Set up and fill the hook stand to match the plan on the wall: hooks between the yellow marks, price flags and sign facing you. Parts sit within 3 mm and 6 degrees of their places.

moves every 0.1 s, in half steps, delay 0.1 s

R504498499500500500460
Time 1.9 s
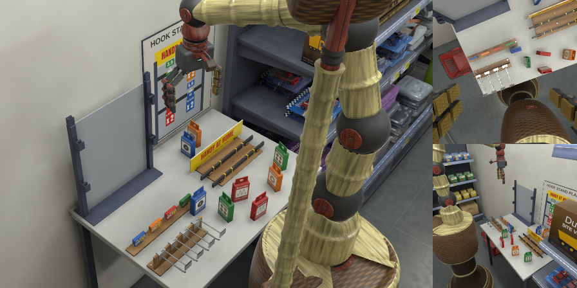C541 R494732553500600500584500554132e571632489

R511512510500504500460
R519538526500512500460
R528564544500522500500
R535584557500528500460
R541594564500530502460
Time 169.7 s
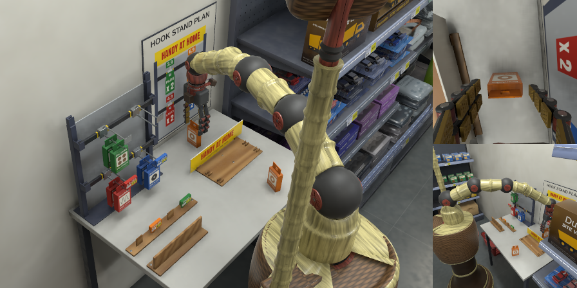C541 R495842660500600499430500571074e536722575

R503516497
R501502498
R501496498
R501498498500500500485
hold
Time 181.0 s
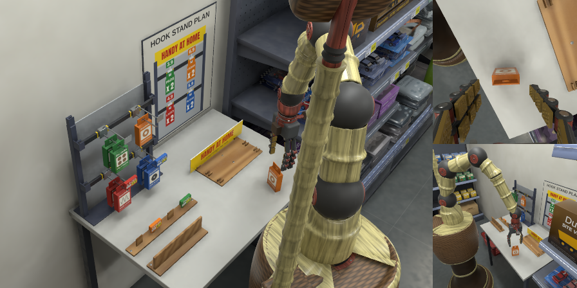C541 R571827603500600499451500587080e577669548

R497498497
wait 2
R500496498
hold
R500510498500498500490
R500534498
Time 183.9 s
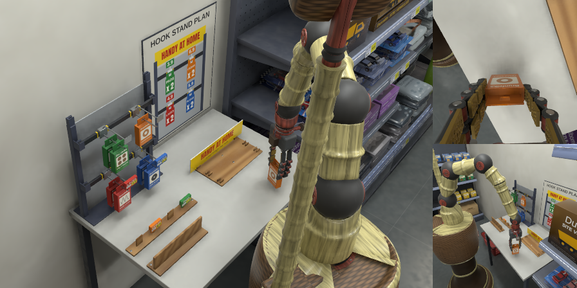C541 R570838603500600500451500587057e576677555

R432426476500522500500
R405438467498532500500
R392444464498536500500
R389444462500536500500
R391444462500536500500
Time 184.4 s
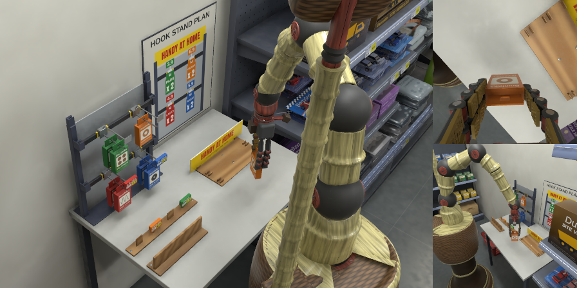C541 R548821596500600500475500597057e566665542

R393444461499538502500
R393444461499538502500
R393444461499536502500
R392442464499536502500
R393444463499536502500
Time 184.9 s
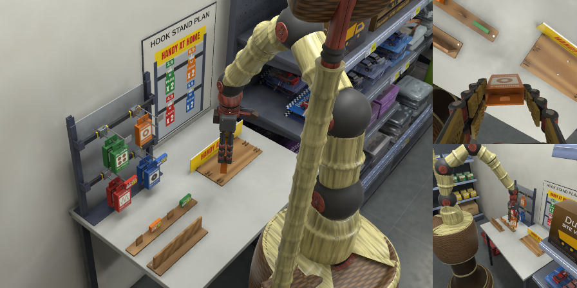C541 R519806586501600501510499600057e555657529

R393444463499536502500
R393444463499538502500
R392442466499538502500
R395446469498536500500
R401456486498534500500
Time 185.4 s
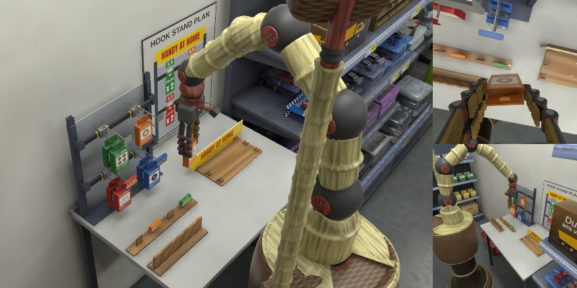C541 R490792576501600500543499590057e545653520

R413468506499532502500
R437484520500524502500
R460492523500516502500
R485496512
R497494505
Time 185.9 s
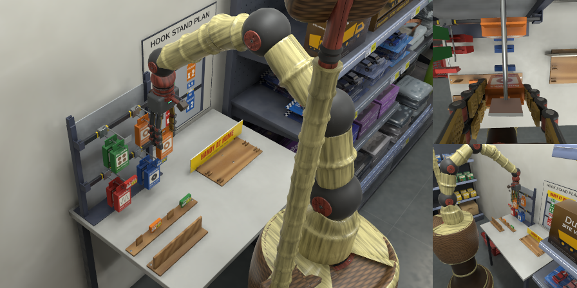C541 R471787579501600500562499578057e536656521

R504496499
hold
hold
hold
R504498501
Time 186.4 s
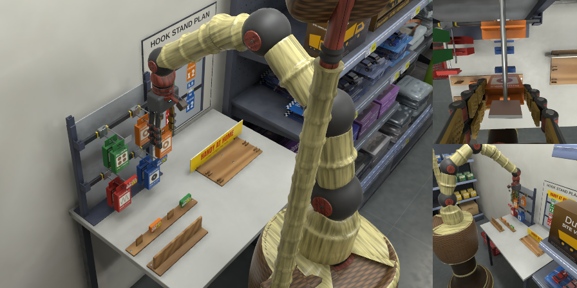C541 R471787579500600500562500578057e536657521

hold
R504496501
hold
hold
hold
R494494508500502500500
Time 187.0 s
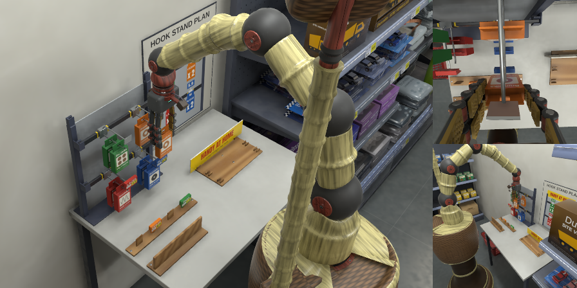C541 R471787579500600500562500578057e536657521

R482492517
R476494521
R480498518
R480498518500500502500
R480498520
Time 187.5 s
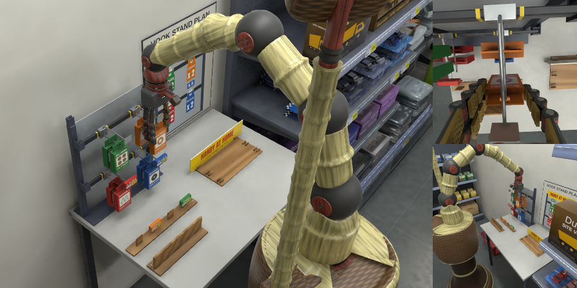C541 R466787584501600500563500578057e532660524

R482498517
R484500517
R488502511
R493502506
hold
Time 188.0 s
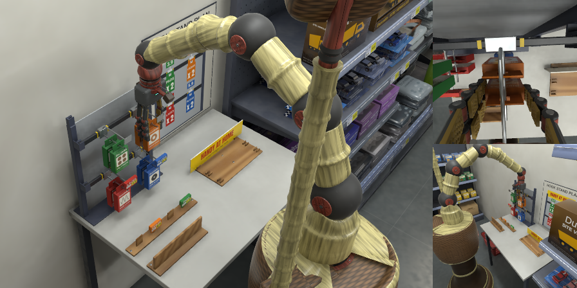C541 R461788588500600500563500578057e529663527

R502496500
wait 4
R504496499
hold
hold
R504496499500500500514
hold
hold
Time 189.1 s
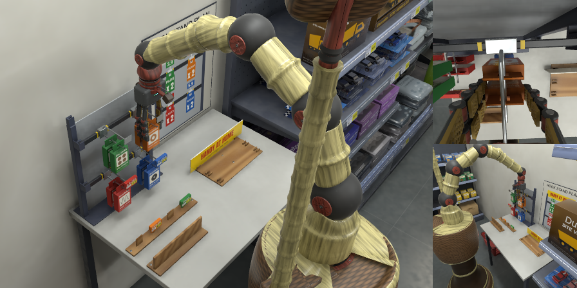C541 R461788588500600500563500578057e528664528

hold
hold
hold
hold
hold
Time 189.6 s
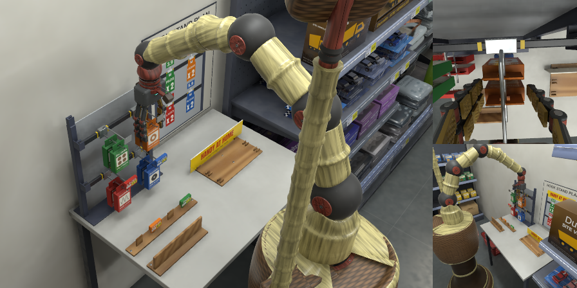C541 R461788588500600500563500578071e528664528

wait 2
R524488481
R548478463
R569468447500498500500
R580470440500494500460
R584486443500476500460
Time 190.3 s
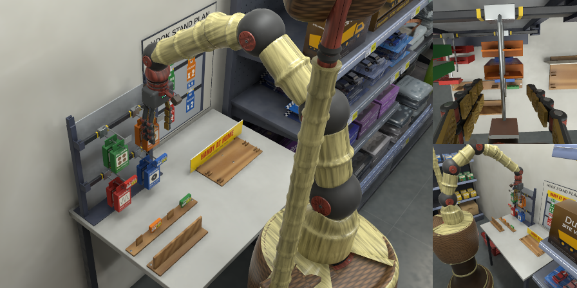C541 R469784582500600500562500578071e535657522

R583508452500458498460
R572528465500446498500
R556544477500444498461
R536562489500442498500
R518576497500442500500
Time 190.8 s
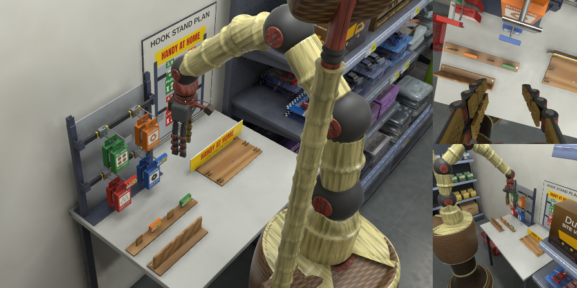C541 R489788570499600501529499596053e546650514

R507584504500442500500
R504586507502442500500
R502586508502444500500
R501586506500444502500
R501588506500442502500
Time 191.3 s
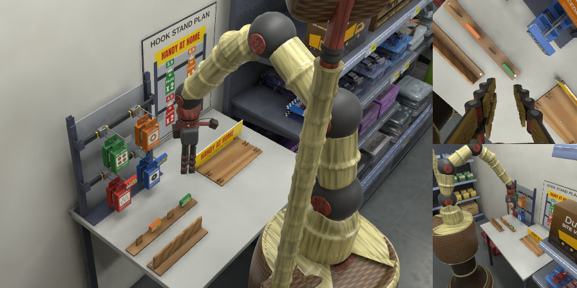C541 R491812571500600501475499597029e538661524

R504588507502442501500
R502582508502446501500
R501572506502452501500
R503554503502464501500
R503534503500476502500
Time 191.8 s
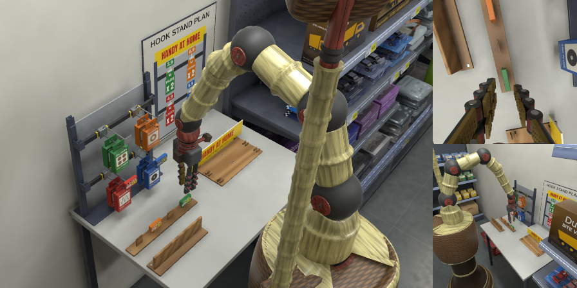C541 R490835573499600500430499572029e530676533

R502514501500488502500
hold
hold
R502520500500498500494
R502544500
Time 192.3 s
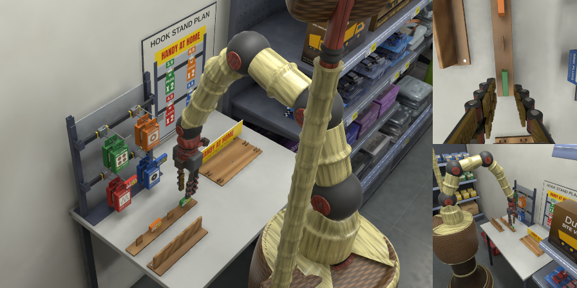C541 R490840574498600501423498563029e528680535

R502548500
R500534500502500501500
R502516500
hold
R502494500
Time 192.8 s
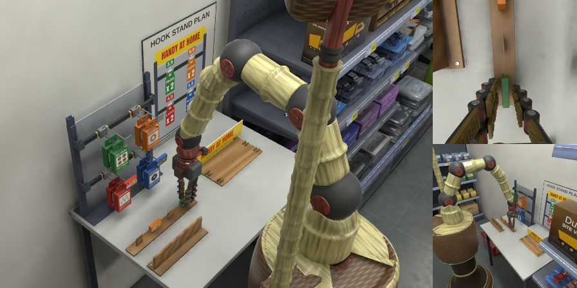C541 R490851574499600501422498562023e525687539

R502496500500500500486
R502496500
hold
hold
hold
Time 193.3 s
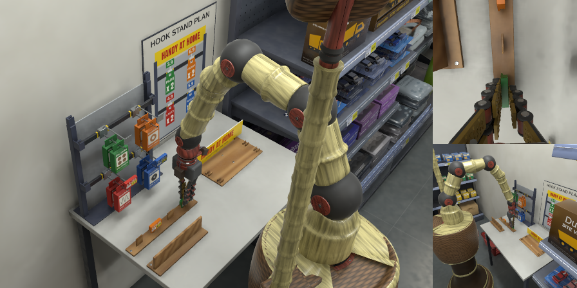C541 R490850574498600501422498562011e525687538

hold
R504476499500500500497
R504454499
R502440500500500500506
R500434498
R487418489
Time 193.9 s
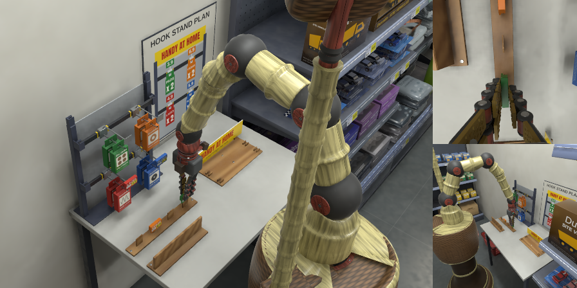C541 R490843574498600502422498562010e527681536

R475404475500500502500
R462396464
R458394459
R454396458500500500500
R453396461500500502500
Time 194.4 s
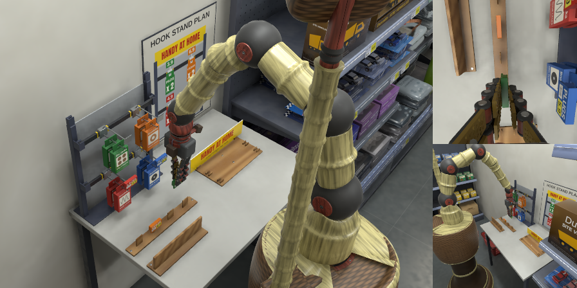C541 R483818567497600503422496562010e532665523

R454396458
R456394458499500502500
R454394458
R454394458500500502500
R455396460501500504500
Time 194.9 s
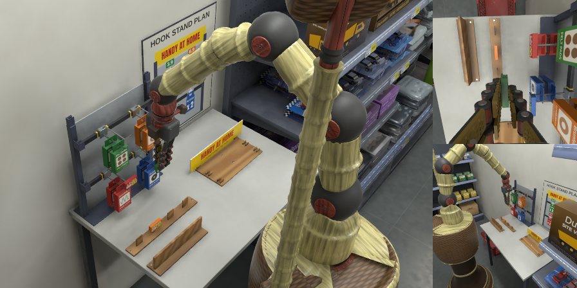C541 R470791556496600504422494562010e539652509

R455396460
R455396460500500502500
R451398463500500502500
R446416481
R443440504500500502500
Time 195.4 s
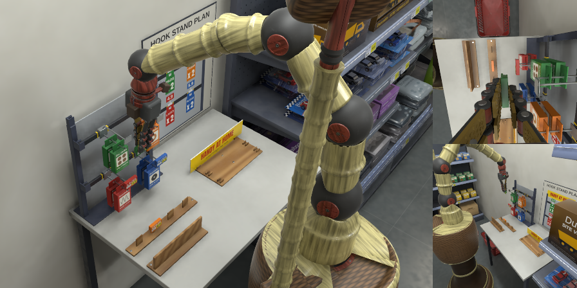C541 R457763545494600505422492562010e544644499

R451470519
R466488521
R487496514
hold
R506494499
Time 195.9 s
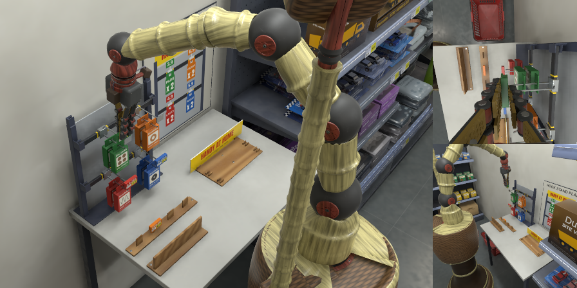C541 R445756548494600505422492562010e538646501

R503496497
hold
hold
R500498502
hold
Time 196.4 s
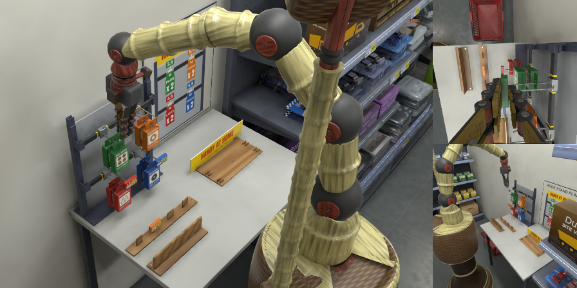C541 R445755548493600506422491562010e538646501

hold
hold
R511502512
R516506523
R517508527499498502500
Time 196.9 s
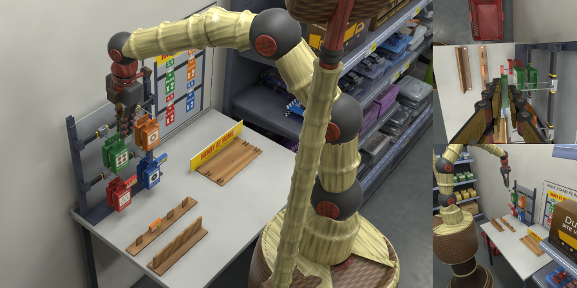C541 R446756549493600506422491562010e538646501

R514508523
R510510514500500500500
R503512503
R500514500
R500514502
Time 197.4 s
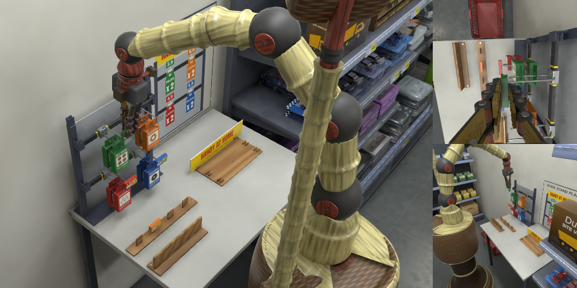C541 R448759554492600505422491562010e537647504

R500516502
R502516501
R502516501
R502514500
R502508500
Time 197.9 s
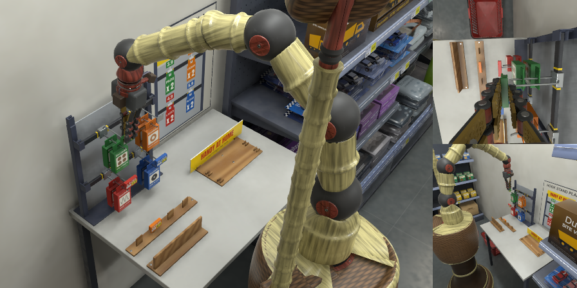C541 R447765555493600505422491562010e535649505

hold
hold
R502498500500500500514
hold
hold
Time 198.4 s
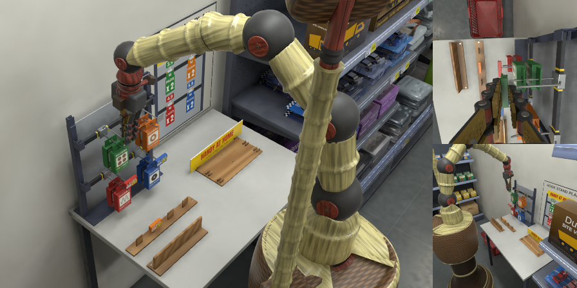C541 R447766555493600505422491562010e535649505

hold
hold
hold
hold
hold
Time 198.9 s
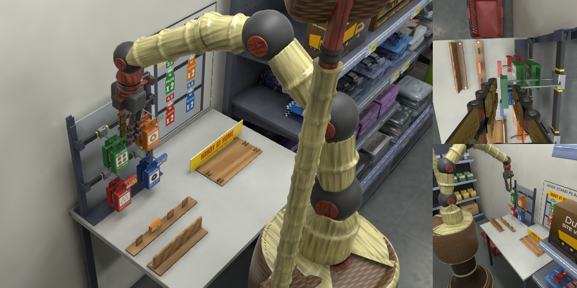C541 R447766555493600505422491562025e535650505

hold
hold
hold
R506496499
R506494499
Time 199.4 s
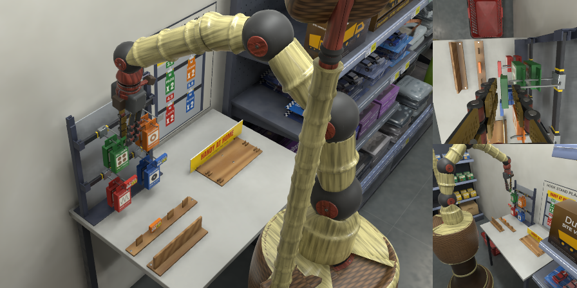C541 R447766555493600505422491562025e535650505

R506494499
hold
hold
hold
R505468497
